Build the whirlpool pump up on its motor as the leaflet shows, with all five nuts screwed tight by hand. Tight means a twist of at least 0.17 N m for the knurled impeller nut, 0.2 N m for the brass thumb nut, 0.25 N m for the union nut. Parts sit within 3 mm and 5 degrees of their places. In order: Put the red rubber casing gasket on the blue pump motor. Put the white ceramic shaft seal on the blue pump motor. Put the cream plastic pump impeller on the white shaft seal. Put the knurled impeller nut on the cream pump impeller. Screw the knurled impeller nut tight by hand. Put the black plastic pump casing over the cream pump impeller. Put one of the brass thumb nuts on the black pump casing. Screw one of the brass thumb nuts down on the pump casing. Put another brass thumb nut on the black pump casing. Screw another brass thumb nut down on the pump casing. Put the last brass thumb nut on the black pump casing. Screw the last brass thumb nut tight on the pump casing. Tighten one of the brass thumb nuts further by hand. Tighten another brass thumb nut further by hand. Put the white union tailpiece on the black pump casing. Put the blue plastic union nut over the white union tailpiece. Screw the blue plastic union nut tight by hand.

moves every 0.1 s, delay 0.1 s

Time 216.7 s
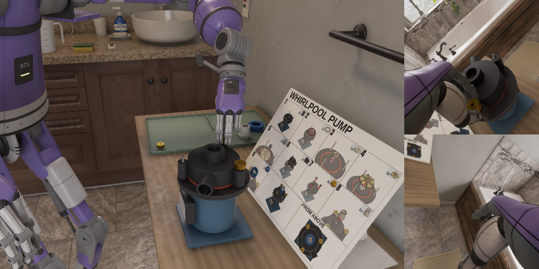C527 R429592351500600500589500455096t515488623i521606624m504606625r487607622e354586389 L514596441500600500505500600020t515472625i523437625m506437625r490457555e490521528

L500500500501479500500t499502500i500498500m500498500
L500500500500475500500t499502500i500497500m500497500
L499500500500474500500t500503500e500484497
L499500501500473501500t500502500m500497500r500501502e499503505
L499501500500470501500t500501500i500498500r500501505e499520509
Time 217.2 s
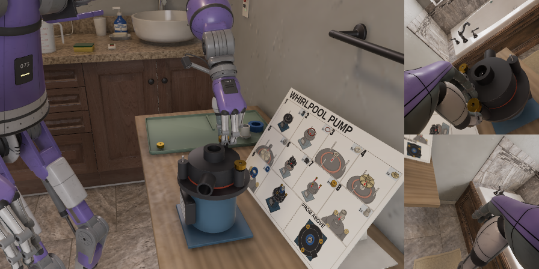C527 R429592351500600500589500455096t515488623i521606624m504606625r487607622e354586389 L514596441500600501467499594027t515475624i523434625m506433625r490457556e490512527

L501500500500469500500r500503506e498528509
L501500500500466499500r500502506
L502499500500456499500r500501505
L500500499500447499500r500500504
L500500499500442499500e506513462
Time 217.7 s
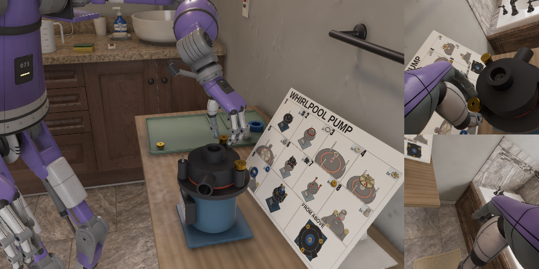C527 R429592351500600500589500455096t515488623i521606624m504606625r487607622e354586389 L514596441499600500417499555029t515476624i523432625m506432625r490460564e490523528

L500500500500441499500
L500500500501442500500e503509450
L500500500501443500500e499506448
L500500500501443500500
L499500500501442500500e493508452
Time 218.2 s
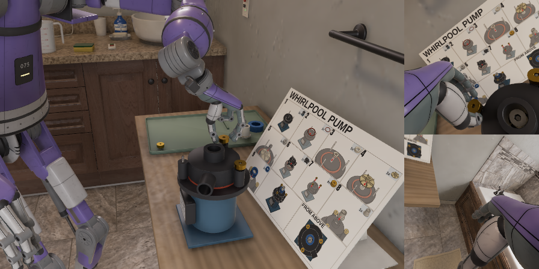C527 R429592351500600500589500455096t515488623i521606624m504606625r487607622e354586389 L515596441500600499409500458029t515476624i523432625m506431625r490460566e491529507

L498503501501442501500e493497452
L499500500501450501500t500495500i500502500m500504500e493486458
L499498499501470501500t500494500i500503500m500505500
Lt500494500i500504500m500505500
Lt501500500i500504501m500503500
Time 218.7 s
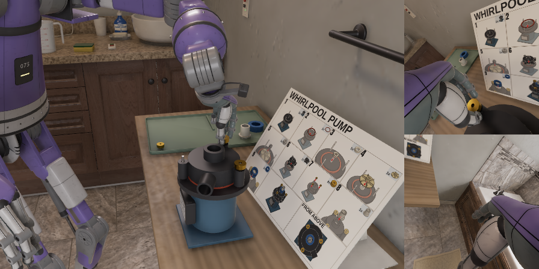C527 R429592351500600500589500455096t515488623i521606624m504606625r487607622e354586389 L514596441500600500465500406023t515473625i523434625m506435625r490460566e488527487

L501500501500507500500t500498499i500499500m501500500
L501500500500527500500t501492498i500500499m500502499r500500499e505490515
L501500500500546500500t501489498i500501499m500503499r500500497
L500500501500555500500t501489497i500503499m500504498e509482536
L500500501500558500500t500486496i499504499m500506497r500500497
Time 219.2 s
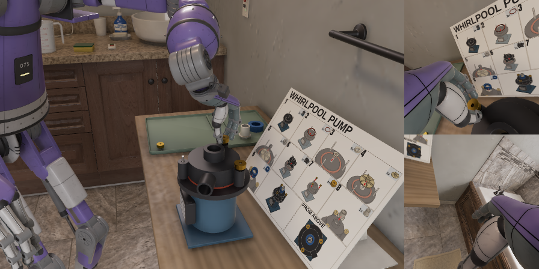C527 R429592351500600500589500455096t515488623i521606624m504606625r487607622e354586389 L514596441500600500429500430020t516471625i524436625m506437625r490460564e490524492

L501500501499558500500t499485495i499504499r500500497e506484544
L501500500499557500500t499484495i499505499m500507497
L501500500499558500500t499482494m500508497r500500497e500487548
L501500500500557500500t499480494i499506498
L501500500500559500500t499481494r500499497e495488541
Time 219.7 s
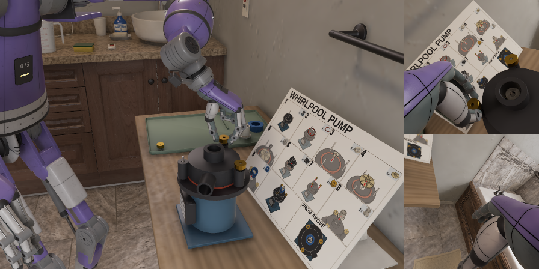C527 R429592351500600500589500455096t515488623i521606624m504606625r487607622e354586389 L514596441500600500403500523018t517470624i523437625m506437624r490460559e492517514

L501500500499555500500
L501500500499542500500t499482494
L501500500499531500500r500499499e498485504
L500500500500526501500
L500500500500525501500t498483495i500505499r500499499
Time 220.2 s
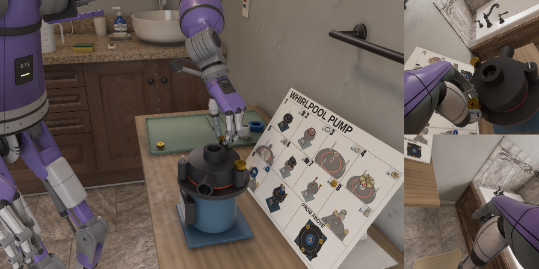C527 R429592351500600500589500455096t515488623i521606624m504606625r487607622e354586389 L514596441500600501446500584018t516470624i523437624m506437625r490458557e490511526

L501500500500523500500e500490492
L501500500499521500500e500508505
L501500499499520500500
L501500499500521500500t499485495m499508497r500499500e500533514
L501500499500521500500t499486496i499504499
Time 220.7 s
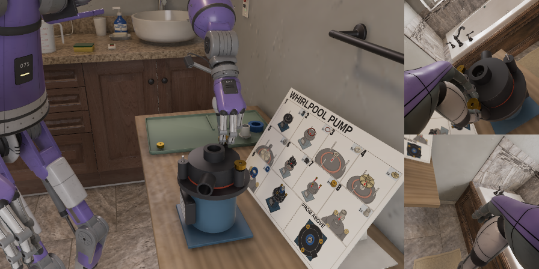C527 R429592351500600500589500455096t515488623i521606624m504606625r487607622e354586389 L514596441500600500482500598018t515470624i524438625m506437625r490458556e490509525

L501500500500520500500t499486496i499503499m500506498e499531506
L501500500499515500500t499487496
hold
L500500499
hold
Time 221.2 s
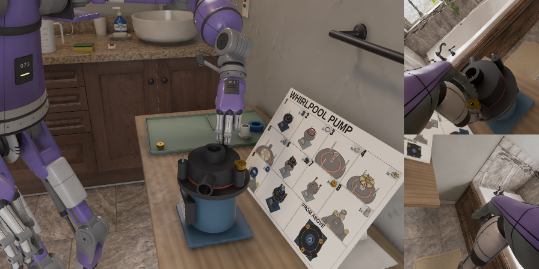C527 R429592351500600500589500455096t515488623i521606624m504606625r487607622e354586389 L514596441500600499506501600018t515470624i524437625m506437625r490457556e490522528

Lt499489497i499503499m500505498
Lt500495499i500501500m500502499
L500500499501499500500t500501500i500499500m500499500
L501500499501491500500i500499500m500499500e501489499
L501500500501482500500t500501500i500498500m500498500
L500500500500476499500t500501500i500497500m500497500
L500500500500474500500t500503500i500497500m500497500e499476498
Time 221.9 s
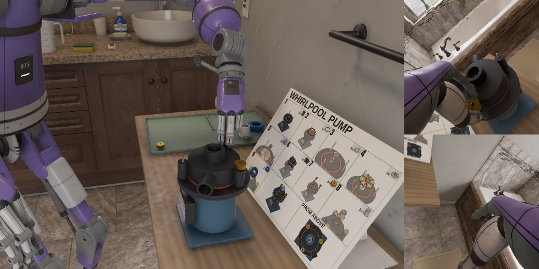C527 R429592351500600500589500455096t515488623i521606624m504606625r487607622e354587389 L514596441500600501494499600022t515472625i524435625m506435625r490457556e490518528

L499500500500473500500e499491500
L499500500500472501500i500501500e499510507
L500501500500470500500i500500501m500499500r500502504e499525509
L501500501500468500500i500499500r500501505e499528506
L502498500500460499500i500498500m500499500r500501505
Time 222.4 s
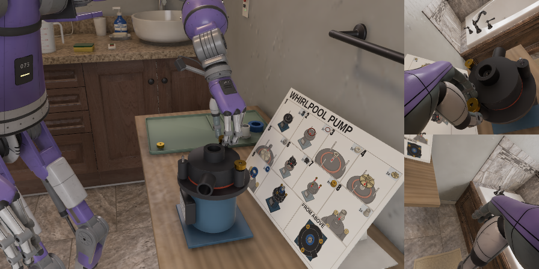C527 R429592351500600500589500455096t515488623i521606624m504606625r487607622e354587389 L514597441499600501449499586027t515475625i524433625m506432625r490457557e490517529

L501500500500451499500r500501505
L501500499500444499500r500501505e505514467
L501500499500442499500r500501504
L500500500500441499500e503510451
L499502501501441500500e501508448
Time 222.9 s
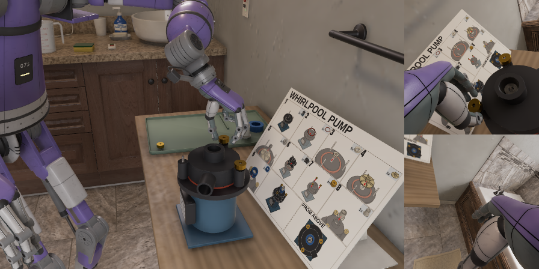C527 R429592351500600500589500455096t515488623i521606624m504606625r487607622e354586389 L515596441500600499402500518029t515475625i524432625m506431625r490459565e491526519

L500500500501442500500
L499500500501442501500e495511450
L498500500501442501500e493502452
L499501500502443501500t500498500m500501500e491492453
L499499499501458500500t500494500i500504500m500505500
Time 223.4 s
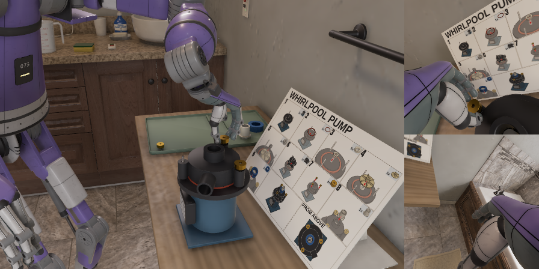C527 R429592351500600500589500455096t515488623i521606624m504606625r487607622e354586389 L515596442500600499434499425029t515476625i524432625m506431625r490460566e490530495

Le496496485
Lt500500499i500504500m500505500
L501500501t500497499i500499500m500501500
L501501501500516500500t501487497i499503499m500504498r500500498
L501500500500538500500t502478494i499508498m499507497r500500497
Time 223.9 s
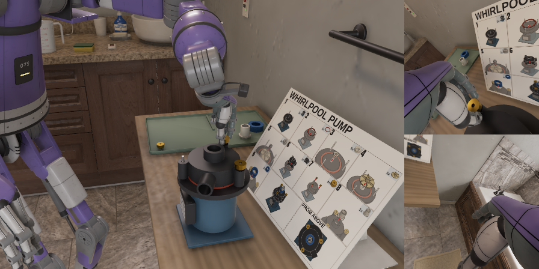C527 R429592351500600500589500455096t515488623i521606624m504606625r487607622e354586389 L514596441500600500465500406023t515474624i524435625m506437625r490460566e488528487

L501500501500552500500t503472490i499511496m499511495r500500497e510483533
L501500501500557500500t502475491i499509497r500500497
L501500501500558500500t501477492m500510496r500500497
L502499501500559500500t500478493m500509497r500500497e504484547
L501500501500559500500t499480493i499507498m500508497r500500497
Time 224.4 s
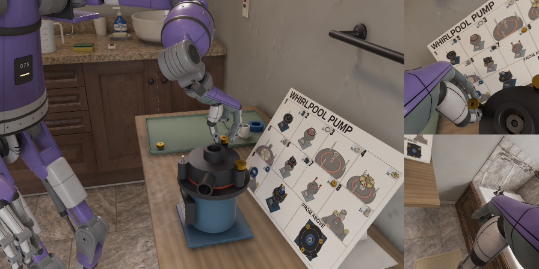C527 R429592351500600500589500455096t515488623i521606624m504606625r487607622e354586389 L514596441500600500407500463017t517470624i524438624m505438624r490460562e492522503

L501500500500557500500t499481494i499506499m501507498r500499497e498487546
L501500500500559500500t498483495i499505499m501506498r500499497
L501500500499559500500t497484495m500505498e495487537
L500500500499550500500t497486496i499504499m500504498r500499498
L500500500499536500500t497487496m500505498
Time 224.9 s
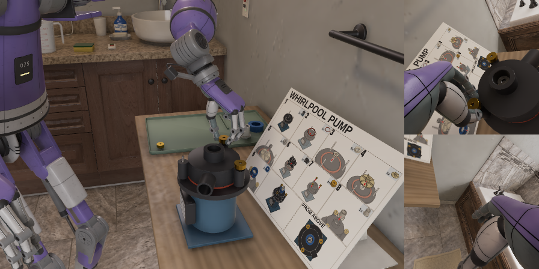C527 R429592351500600500589500455096t515488623i521606624m504606625r487607622e354586389 L514596441500600501420499559018t516470624i524437625m506438625r490459557e491515524

L500500500499527500500r499498499e499484498
L501500500499525501500t499488497
L501500500500524500500
L501500500500522500500e500495495
L501500499500521500500
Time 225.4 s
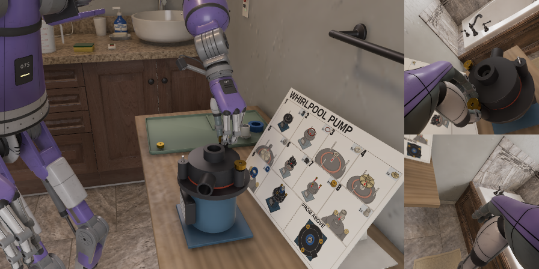C527 R429592351500600500589500455096t515488623i521606624m504606625r487607622e354587389 L514596441500600500461500592018t515470624i524437625m506437625r489456555e490506524

L501500499500521500500e501531512
L500500499500521500500
L500500500499521500500t498488496i499503499m500504498e499534509
L500500500499518500500t499493498i500502499m500502499
Lt500499500i500501500m500501500
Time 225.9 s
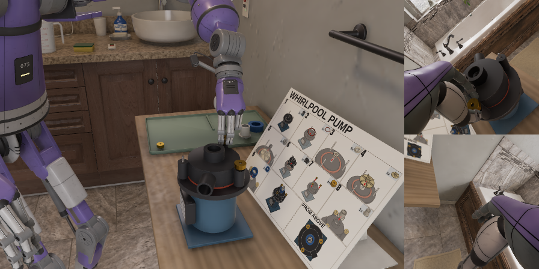C527 R429592351500600500589500455096t515488623i521606624m504606625r487607622e354586389 L514596441500600500497500600018t515471625i523437625m506438625r489456555e490518527

L500500499500499500500t500501500i500499500m500499500
L500500499501486500500t500502500
L501500500501477500500t500502500i500498500m500498500e501477498
L500500501500475500500t500502500i500497500m500497500
L499500501500474501500t500503500i500497500m500496500e500486498
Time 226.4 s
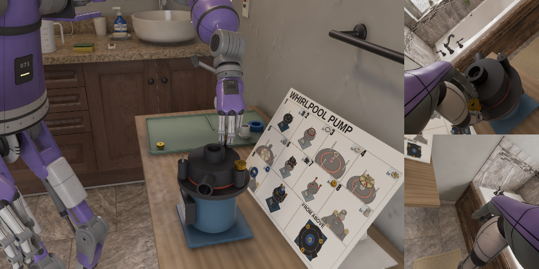C527 R429592351500600500589500455096t515488623i521606624m504606625r487607622e354586389 L515596441500600501488499599023t516474625i524435625m506436625r489456555e490517528

L499500500500472501500t500502500r500501502e499504505
L499501500500470500500m500498500r501503506e498521510
L501500500499469499500i500499500r501503506e498528509
L502498500499464499500m500499500r500502506
L501501500500455500500t499499499r500500505
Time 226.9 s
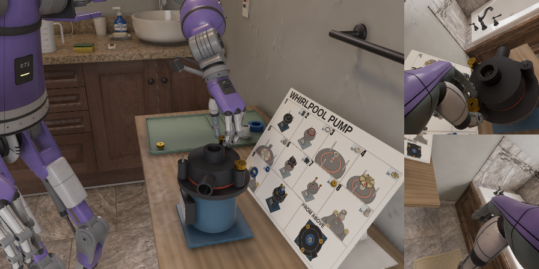C527 R429592351500600500589500455096t515488623i521606624m504606625r487607622e354586389 L514596441500600500442499582029t516476625i524432625m506432625r490459561e489519530

L501499499500446500500
L501500499500443499500r500500502e506512461
L500500500501442499500
L500500500501443500500e502509449
L499500500501442500500e499507448
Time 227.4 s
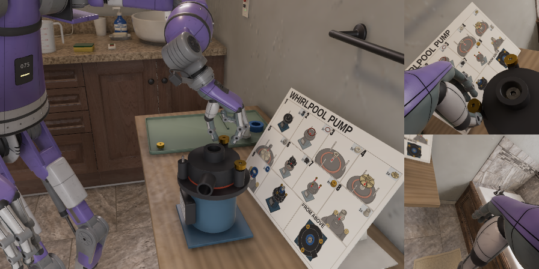C527 R429592351500600500589500455096t515488623i521606624m504606625r487607622e354587389 L515596441500600499400500505029t515475624i524432625m506431625r490460566e491527516

L499500500501443500500
L499500500501442500500e493507452
L499501500501442501500t501500500e491495452
L499500499501450501500t501497500i500503500m500504500e492486458
L499499499501473500500
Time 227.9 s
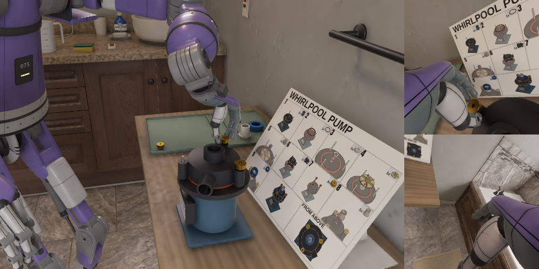C527 R429592351500600500589500455096t515488623i521606624m504606625r487607622e354586389 L515596442500600499444499417029t515475624i524432625m506431625r490460566e489530492

L500499500501491500500i500504500m500504500
Lt500500501i500504500m500504500
L500500500500509500500t500499500i500499500m500501500
L500500500500530500500t501491498i499502499m500503498r500500499
L501500500500547500500t501482495i499506498m500507497r500500497e509484529
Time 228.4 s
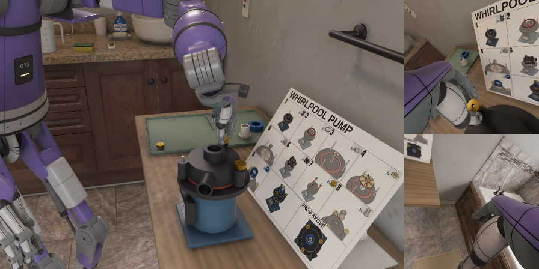C527 R429592351500600500589500455096t515488623i521606624m504606625r487607622e354586389 L514596441500600500462500408023t515474624i524436625m506437625r490460566e488528487

L501500501500555500500t502474491i499511496m500511495
L501500501500558500500i499510497r500500497e508481541
L501500501500558500500t501474491i498510497m499511496r500500497
L501500501500558501500t500475491i498510497m499511496e502485547
L501500500500558501500t499477492i499509498m500510497r500499497
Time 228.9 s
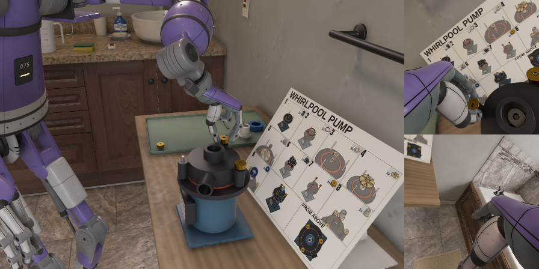C527 R429592351500600500589500455096t515488623i521606624m504606625r487607622e354587389 L514596441500600500403500475017t517471624i523438624m506439624r490460562e492520505

L501500500499559500500t498480493i499508498m500508497e497489547
L500500501499557500500t498482494i499507498m500507497r500499497
L500500501499553500500t498484495i499506498m500506497e495487528
L501500500499542500500t497486496i499506498r500499498
L501500500499530501500t497488496i499506498
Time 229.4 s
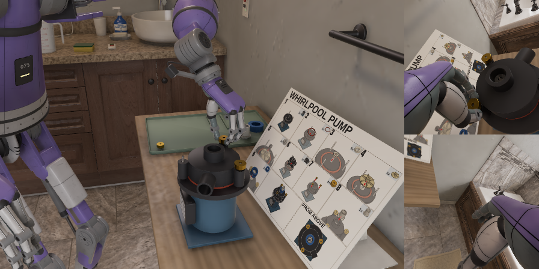C527 R429592351500600500589500455096t515488623i521606624m504606625r487607622e354587389 L514596441500600501426500568017t517470624i524438625m505438625r490459557e491514525

L500501500500525501500i499505498m500506498r500499499
L500501500500524500500r500499499
L501500501500523500500t499486496e500489492
L501500500500521500500t500484495i499507498m500508497
L501500500500521500500t500483495e501524510
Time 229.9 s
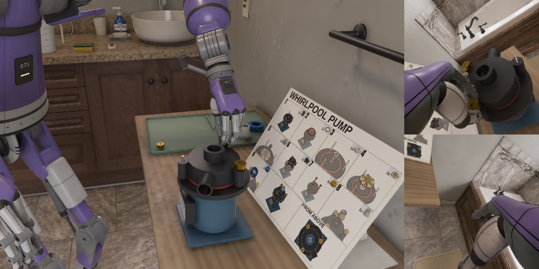C527 R429592351500600500589500455096t515488623i521606624m504606625r487607622e354586389 L514596441500600500465500594018t515471624i524438624m506438625r490457556e490506523

L501500500500521500500t499482495i499508498m500509497
L501500500500521500500e499536512
L501500500500520500500t499483495
L501500500499513500500
Lt498485495i499506498m500507497
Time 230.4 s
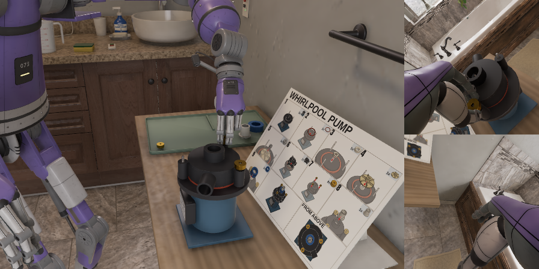C527 R429592351500600500589500455096t515488623i521606624m504606625r487607622e354586389 L514596441500600500500500600017t516471624i524438625m506438625r490457556e490519528

L500500500500502500500t498486496i499505499m500506498
Lt498487496
Lt498488497m500505498
Lt498491497i499504498m500504498
Lt499496499i500501499m500502499
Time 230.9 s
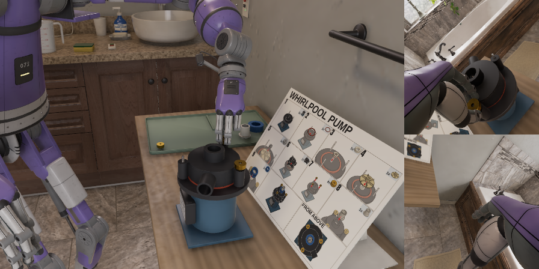C527 R429592351500600500589500455096t515488623i521606624m504606625r487607622e354586389 L514596441500600500506500600018t516471624i524438625m506438625r490457556e490521528

L501501500500498500500t500501500i500499500m500499500
L501501500500490500500i500499500
L501500500501481500500t500501500i500498500m500498500
L500500500501476500500t500502500i500498500m500498500e500473498
L500500500500474500500t500503500i500497500m500496500e500476496
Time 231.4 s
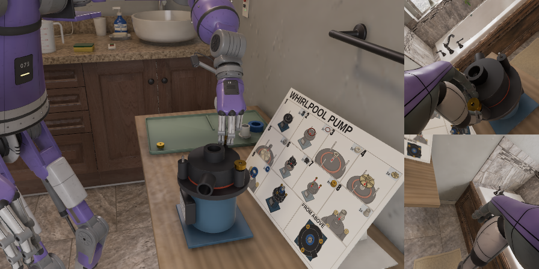C527 R429592351500600500589500455096t515488623i521606624m504606625r487607622e354586389 L515596441500600501489499599023t516473624i524435625m506436625r490457556e490518528

L499500500500473500500t500503500m500497500e499490502
L499500500500471501500t500501500i500497500m500497500r500502504e499512508
L500500500500469500500r500503506e499526509
L501500500500467499500r500503507
L502499500500460499500r500501506
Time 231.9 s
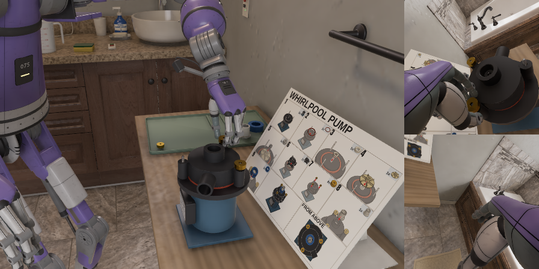C527 R429592351500600500589500455096t515488623i521606624m504606625r487607622e354587389 L514597441499600501442499582029t516476624i524432625m506432625r490460560e490518529

L501499500500451499500
L501500500500444499500r500499502
L501500499500442499500t499500500r500500501
L500501499500442500500r500500501e503513452
L499501500501443500500e500506449
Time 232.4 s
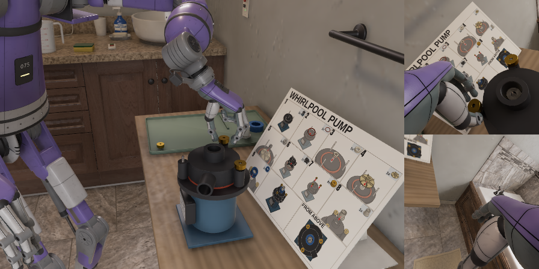C527 R429592351500600500589500455096t515488623i521606624m504606625r487607622e354587389 L515596441500600499400500505029t515476624i524431625m506432625r490460565e491527518

L499500501501441500500
L499500500501442500500e494510452
L498502500501441501500e493502452
L499501500501444501500t500498500m501501500e492492455
L499498500501460500500t500495500i500503500m501504500
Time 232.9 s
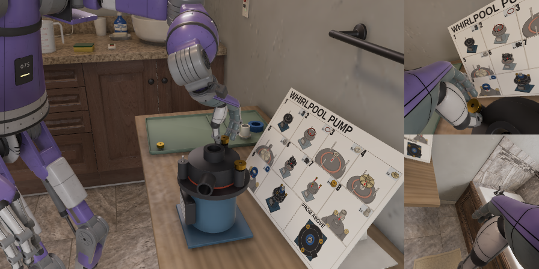C527 R429592351500600500589500455096t515488623i521606624m504606625r487607622e354587389 L515597442500600499443499418029t515476624i524431625m506432625r490460566e490531495

L499499500501483500500t500495500m500504500
Lt501500500i500504500m500505500
L501500501500502500500i500504500
L501500500500519500500t500499499i500501500m500499500e504491510
L501500500500540500500t500489498i499502500m500503499r500500499
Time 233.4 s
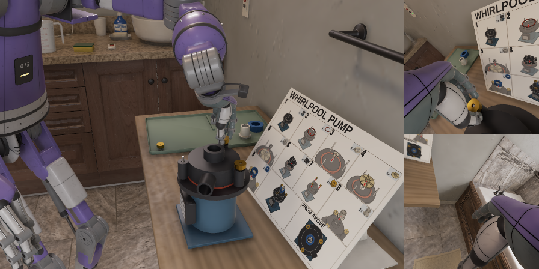C527 R429592351500600500589500455096t515488623i521606624m504606625r487607622e354586389 L515596442500600500463500407023t515475625i524436625m507437625r490460566e488529487

L500500500500553500500t501479494i498506498m499508497r500500497
L500500501500556500500t502471490i498510497m499512495e508483538
L501500501500557500500t501475491r500500497
L501500501500557500500t500477492r500500497e504484546
L501500501500558500500t499479493i499507497m500509496
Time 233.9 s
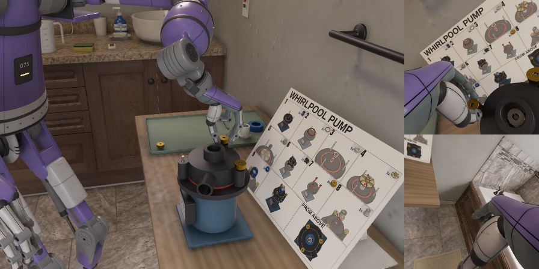C527 R429592351500600500589500455096t515488623i521606624m504606625r487607622e354586389 L514597441500600500403500475017t517470624i523438625m505438625r490460562e492522503

L501500501500558501500t499481494i499506498m500508497r500500497e498488547
L501500501500558501500t498482494m500507497
L501500500499558500500t498483495i499506498r500499497e494487537
L501500500499548500500t498484495i499506498
L501500500499537500500r500499498
